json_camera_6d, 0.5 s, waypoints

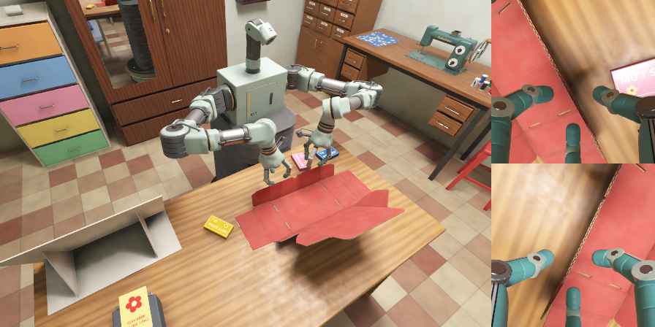R 121 49 1025, 26 65 71, 39 60 -70, 50, tips 0 -33 147, 28 16 147, -29 17 146. L 276 -7 1080, -18 81 55, -46 -56 69, 50, tips 0 33 147, 28 -17 147, -29 -16 147. Base. Camera 876, 1 -70 -71
{"right": {"position": [0.121, 0.049, 1.025], "rotation": [0.881, -0.464, 0.097, 0.393, 0.600, -0.697], "gripper": 0.050, "thumb": [0.000, -0.033, 0.147], "index": [0.028, 0.016, 0.147], "middle": [-0.029, 0.017, 0.146]}, "left": {"position": [0.276, -0.007, 1.080], "rotation": [-0.870, 0.132, -0.475, -0.459, -0.565, 0.685], "gripper": 0.050, "thumb": [0.000, 0.033, 0.147], "index": [0.028, -0.017, 0.147], "middle": [-0.029, -0.016, 0.147]}, "base": [0.000, 0.000, 0.000]}

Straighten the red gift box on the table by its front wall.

{"right": {"position": [0.123, 0.048, 1.027], "rotation": [0.870, -0.475, 0.132, 0.421, 0.575, -0.701], "gripper": 0.049, "thumb": [0.000, -0.033, 0.147], "index": [0.028, 0.016, 0.147], "middle": [-0.028, 0.016, 0.146]}, "left": {"position": [0.276, -0.007, 1.080], "rotation": [-0.870, 0.132, -0.476, -0.461, -0.565, 0.685], "gripper": 0.050, "thumb": [0.000, 0.033, 0.147], "index": [0.028, -0.016, 0.147], "middle": [-0.029, -0.017, 0.147]}, "base": [0.000, 0.000, 0.000]}
